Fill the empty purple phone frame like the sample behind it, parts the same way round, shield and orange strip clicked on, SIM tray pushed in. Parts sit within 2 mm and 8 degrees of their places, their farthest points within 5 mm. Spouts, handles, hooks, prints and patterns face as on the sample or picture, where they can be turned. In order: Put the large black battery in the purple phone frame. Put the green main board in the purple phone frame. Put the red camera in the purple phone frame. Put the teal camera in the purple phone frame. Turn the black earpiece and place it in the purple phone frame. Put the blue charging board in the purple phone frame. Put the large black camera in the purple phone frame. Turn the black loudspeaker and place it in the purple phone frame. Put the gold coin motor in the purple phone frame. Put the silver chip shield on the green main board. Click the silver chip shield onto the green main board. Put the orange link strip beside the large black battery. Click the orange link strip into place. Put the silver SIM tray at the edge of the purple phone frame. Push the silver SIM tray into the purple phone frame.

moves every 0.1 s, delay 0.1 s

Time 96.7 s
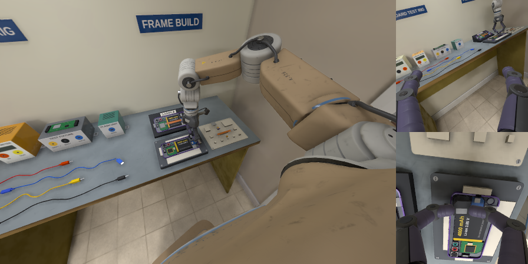C546 R496620358500600500542500409020t500481630i500517631e543529343 L384588186512507599596526486126t500575646i500426647e430555118 E463545

hold
hold
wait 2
R502500500
R502501500
R502503500
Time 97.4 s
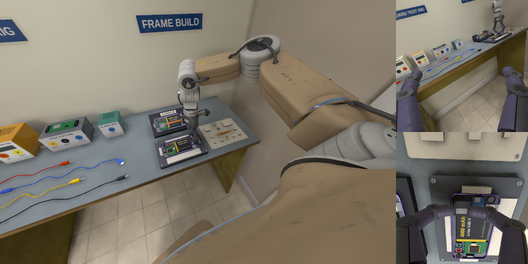C546 R496620358500600500537500407020t500481630i500517631e543529343 L384588186512507599596526486126t500575646i500426647e430555118 E463545

R501504500
R501503500
R501502500
hold
hold
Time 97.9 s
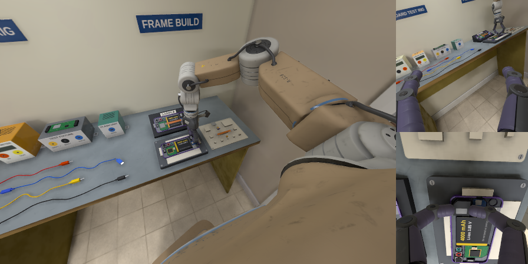C546 R496622358500600500537500407020t500481630i500517631e543531343 L384588186512507599596526486126t500575646i500426647e430555117 E463545

hold
Rt500502500i500497499
Rt500499500i500499500
Rt500498500i500502500
Rt500496500i500504500
Rt500498500
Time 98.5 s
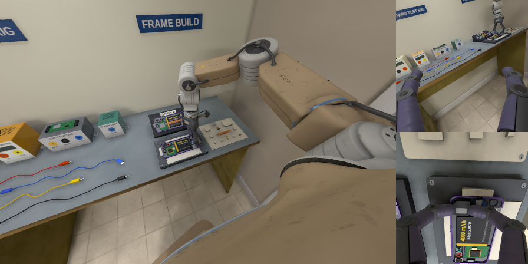C546 R496622358500600500537500407021t500480630i500517631e543531343 L384588186512507599596526486126t500575646i500426647e430555118 E463545

hold
hold
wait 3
R502496500
R502493500t500507500i500495500
R502493499501496499500
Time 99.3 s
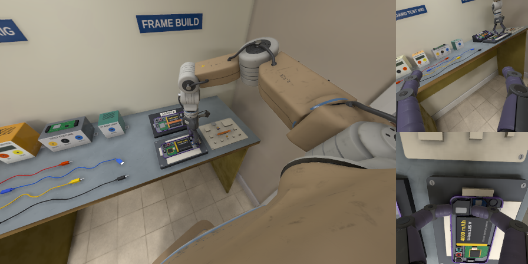C546 R496622358500600500537500407027t500478630i500521631e543530343 L384588185512507599596526486126t500575646i500426647e430555117 E463545

R503495499501492498500i500495500
R506494500502488496500t500501499i500497499
R510494501503484495500i500498500
R515494502503483495500i500497498
R518495502503483495500t500499500i500499500
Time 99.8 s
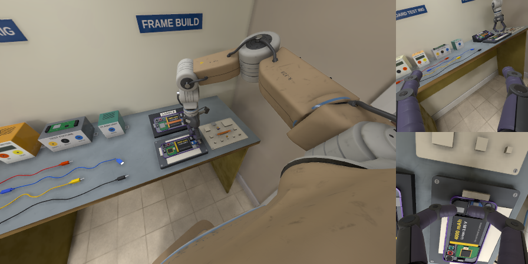C546 R498619358505600504553500415014t500484630i500515631e542528342 L384588186512507599596526486126t500575646i500426647e430555118 E463545

R520496502504483496500t500500501
R521496502504483496500i500501501
R521497502504484496500
R521498503504484496500
R521498503505483497500
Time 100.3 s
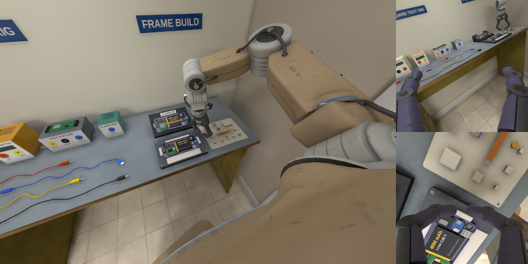C546 R509617360510599513577500437014t500484630i500515631e548524343 L384588186512507599596526486126t500575646i500426647e430555118 E463545

R522499502505483497500e517493500
R522499502505484497500
R522500502505484498500
R522500503505483498500
R522501503505483498500
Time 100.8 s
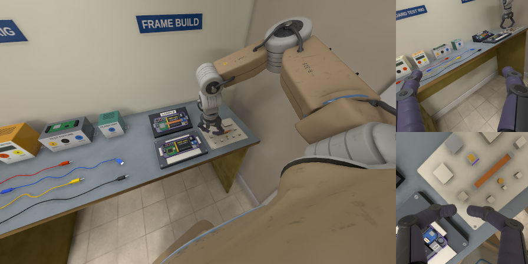C546 R520617361509596526594501465014t500484630i500515631e559522343 L384588186513507599596526486126t500575646i500426647e430555118 E463545

R522501502506483499500
R522501502506483499500
R522503502505483499500
R521504503505483500500e541517493
R521505502506483501500e544523490
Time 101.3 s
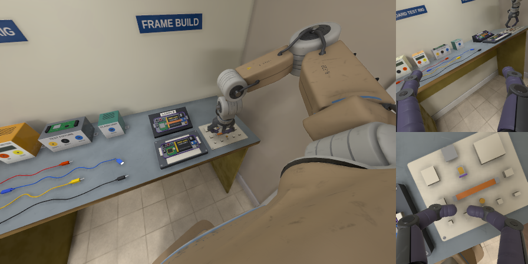C546 R531618363501593537600500497014t500484630i500515631e575524341 L384588186513507599596526486126t500575646i500426647e430555118 E463545

R520505502506483501500e547526485
R516506501506483501500e544526482
R512507501506484501500e538522478
R508505501505487501500
R505503500504490501500
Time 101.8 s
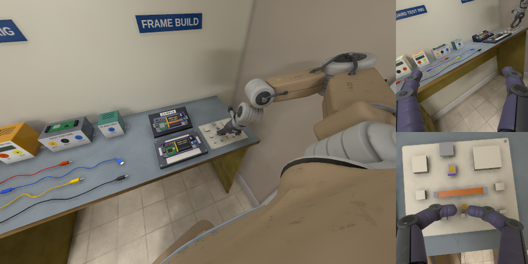C546 R539621365487588545596500528014t500484630i500515631e598537333 L384588186513507599596526486126t500575646i500426647e429555118 E463545

R502501500502494501500
hold
R500499499
hold
hold
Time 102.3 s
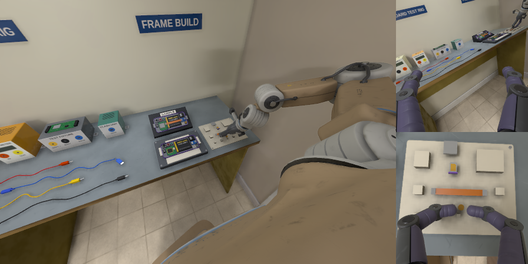C546 R540623365481587547593500537014t500484630i500515631e604539329 L384588186512507599596526486126t500575646i500426647e429555118 E463545

R500501500
R500503500
R500506501
R499507502
R500506501
R500504500
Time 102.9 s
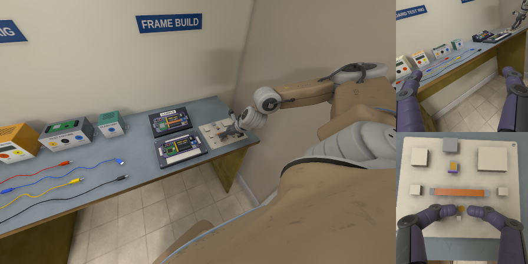C546 R540625365481587546593500537014t500484630i500515631e603540330 L384588186512507599596526486126t500575646i500426647e429555118 E463545

hold
hold
Rt500505500i500495500
hold
Rt500505500i500495500
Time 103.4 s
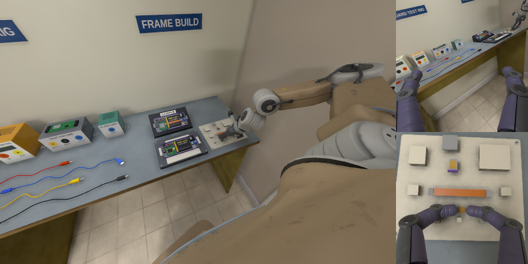C546 R540627366481587546593500537009t500487630i500513631e602540330 L384588186512507599596526486126t500575646i500426647e429555118 E463545

Rt500504500i500495500
Rt500499499i500498499
Rt500501498i500495497
hold
Rt500503498
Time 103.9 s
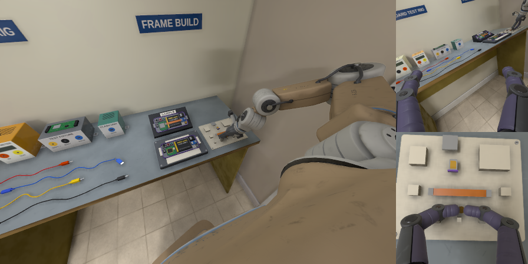C546 R540627366481587546593500537005t500488630i500510631e602540330 L384588186512507599596526486126t500575646i500426647e429555118 E463545

hold
hold
R501495500
R501491500
R499490499500501500500
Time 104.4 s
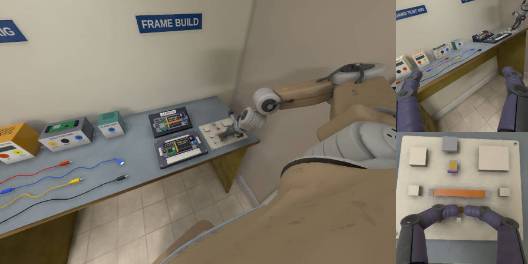C546 R540625366481587547593500537005t500488630i500510631e602540330 L384588186512507599596526486126t500575646i500426647e429555118 E463545

R496490497500503500500
R489488494500504500500
R482486491500505500500
R473487487500506500500
R466489484500506500500
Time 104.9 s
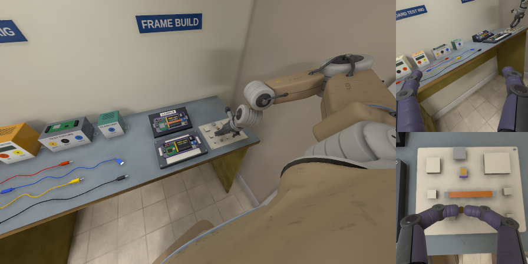C546 R534619363484586548595500531005t500488630i500510631e596537334 L384588186512507599596526486126t500575646i500426647e429555118 E463545

R461492482500506500500
R459495480500506500500e419476514
R461499480500506500500e420475504
R463500482500506500500e426481495
R468502485499506500500e442489491
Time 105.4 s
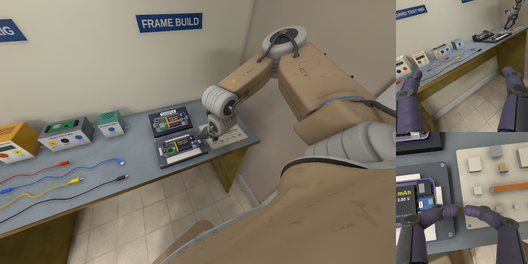C546 R512617353489586550598500521005t500488630i500510631e557526344 L384588186512507599596526486126t500575646i500426647e430555118 E463545

R476504488499505500500e457496490
R485505492500504501500
R492506495500503501500
hold
R500500499
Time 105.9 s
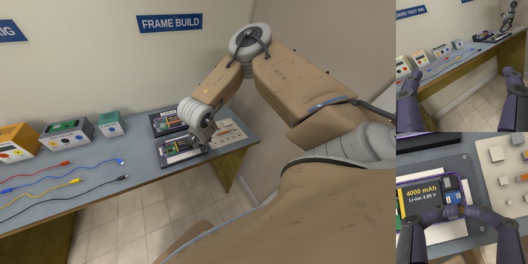C546 R502620348493586550599500513005t500488630i500510631e536524340 L384588186512507599596526486126t500575646i500426647e430555118 E463545

hold
R501499499500500500500
hold
hold
R502500500
R502501501
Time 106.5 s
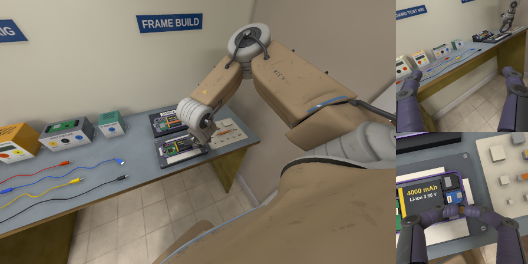C546 R502620348493586550599500513005t500488630i500510631e535524339 L384588186512507599596526486126t500575646i500426647e430555118 E463545

R502502501
R501503500
R501502500
R501501500
hold
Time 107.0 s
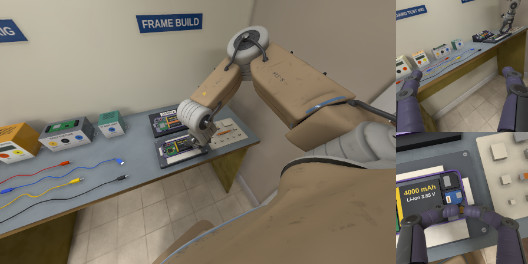C546 R502622348493586550599500513005t500488630i500510631e535526340 L384588186512507599596526486126t500575646i500426647e430555118 E463545

hold
Rt500503499i500495497
hold
Rt500502499i500496498
Rt500501499i500499499
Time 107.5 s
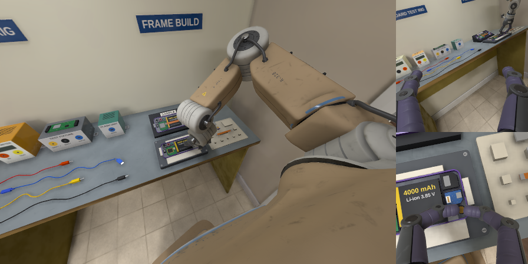C546 R502622348493586550599500513005t500488631i500510631e535526340 L384588186512507599596526486126t500575646i500426647e430555118 E463545

Rt500499499i500501500
Rt500497499i500504500
Rt500496500
Rt500498500
Ri500502500
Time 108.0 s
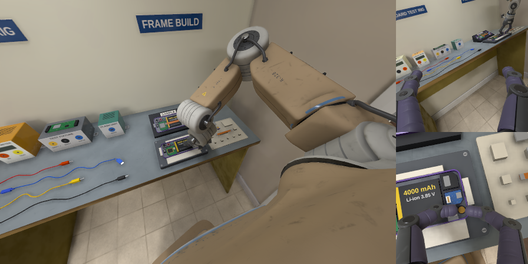C546 R502622348493586550599500513012t500485630i500513631e535526340 L384588186512507599596526486126t500575646i500426647e430555118 E463545

Ri500501500
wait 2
R502496500
R502493500t500494500i500506500
R503492502501499500500t500493500i500508500
R505491506502497500500t500494500
R509491513503496501500
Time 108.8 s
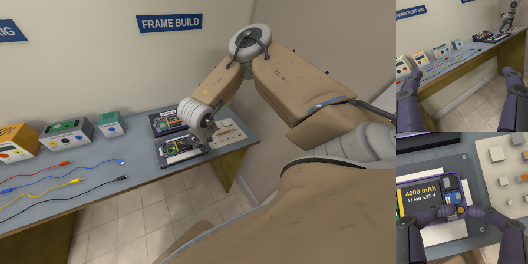C546 R503620349493586550599500513021t500480630i500518631e536524340 L384588186512507599596526486126t500575646i500426647e430555118 E463545

R514492521504495501500
R519494529505494501500
R523496536505494501500
R525498540505494502500e566518505
R525500540505494502500e571527498
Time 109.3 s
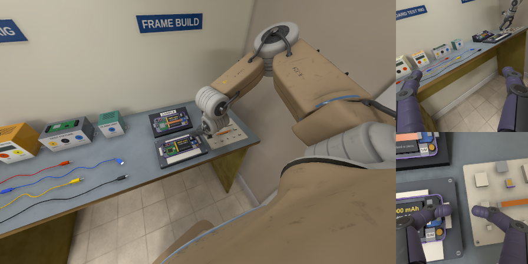C546 R510616362487582556597500523028t500478630i500522631e555524343 L384588186513507599596526486126t500575646i500426647e430555118 E463545

R526503540505494502500e566527492
R525505539505494502500e558526485
R521507532505493502500
R516508523505493502500
R509508514505495502500
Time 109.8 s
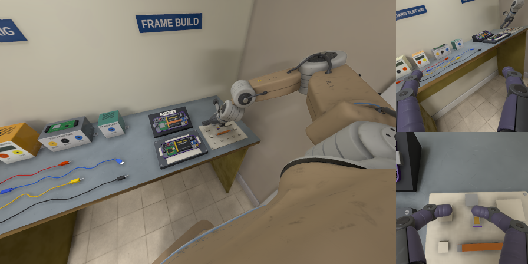C546 R523619383478577560594500534028t500478630i500522631e587537339 L384588186513507599596526486126t500575646i500426647e430555117 E463545

R505508507504496502500
R502504502
hold
hold
L501499499
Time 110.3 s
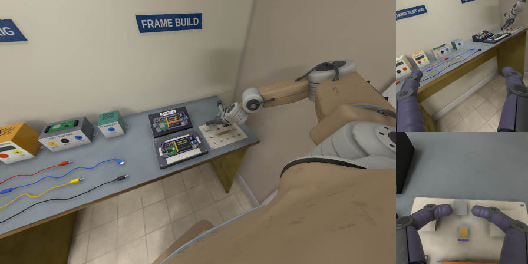C546 R525622388473573563592500539028t500478630i500522631e593541336 L384588186513507599596526486126t500575646i500426647e430555118 E463545

hold
hold
R500500500
R499502501
R499504502500501500500
R499505502
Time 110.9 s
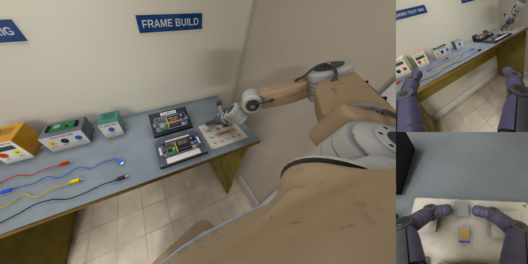C546 R525623388473573563592500539028t500478630i500522631e592541336 L384588186512507599596526486126t500575646i500426647e430555118 E463545

R499504502
R500503501
hold
hold
R500499500500501500500
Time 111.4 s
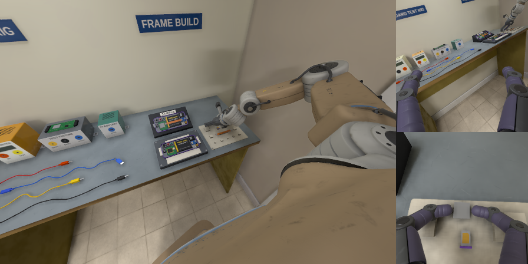C546 R524625389474573563592500538028t500478630i500522631e590542337 L384588186512507599596526486126t500575646i500426647e430555118 E463545

Rt500507500i500495500
hold
Ri500495500
Rt500499500i500495500
Rt500499499i500497498
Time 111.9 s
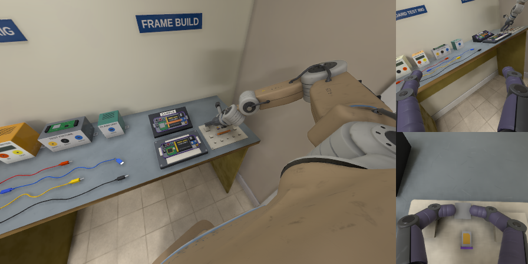C546 R524625389474573563593500537019t500483630i500519631e590542338 L384588186512507599596526486126t500575646i500426647e430555118 E463545

Rt500501498i500496497
hold
R501498499t500504499i500496499
hold
Rt500503499
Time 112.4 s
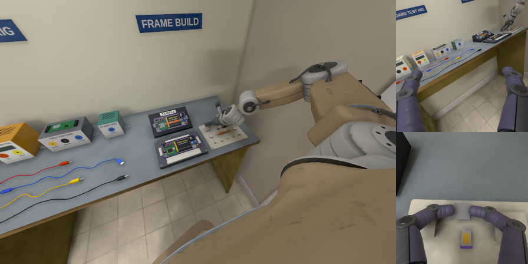C546 R524625389474573563593500537019t500482630i500517631e590542338 L384588186512507599596526486126t500575646i500426647e430555118 E463545

Ri500495498
R501498500
R501495500
R500492499
R497490496
R492489492
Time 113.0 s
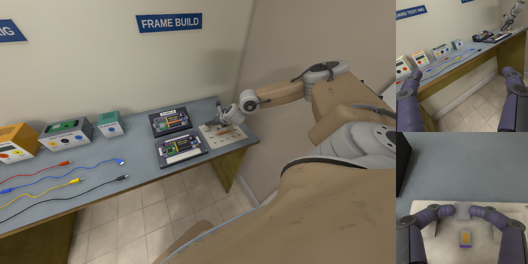C546 R524624389474573563593500537019t500482630i500517631e590541337 L384588186512507599596526486126t500575646i500426647e430555118 E463545

R485489486
R478490479
R470490472
R466492468
R463493465e440492513
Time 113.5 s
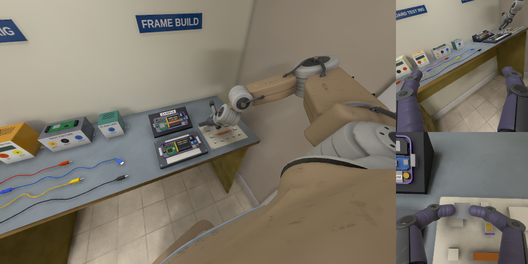C546 R514618380474573563593500537019t500482630i500517631e581539341 L384588186512507599596526486126t500575646i500426647e430555118 E463545

R462495465e431492509
R461497465500500500500e426493502
R461499464e421487491
R463499464e420481481
R463500464e422478471
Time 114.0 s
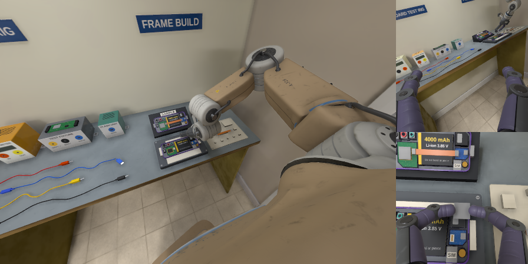C546 R493617360473573563592501538019t500482630i500517631e545534344 L384588186512507599596526486126t500575646i500426647e430555118 E463545

R465501466e432482465
R468502470e444485463
R474504475e460493469
R482504482
R489505488
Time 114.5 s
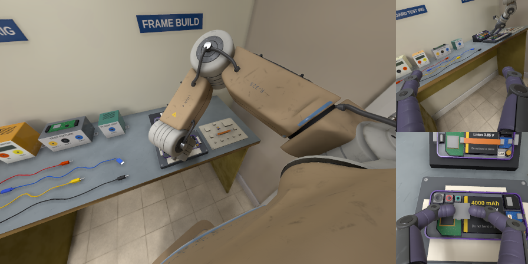C546 R475618344474573564593500537019t500482630i500517631e512526327 L385588186512507599596526486126t500575646i500426647e431555118 E463545

R495504493
hold
hold
R501499500
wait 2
R501500500
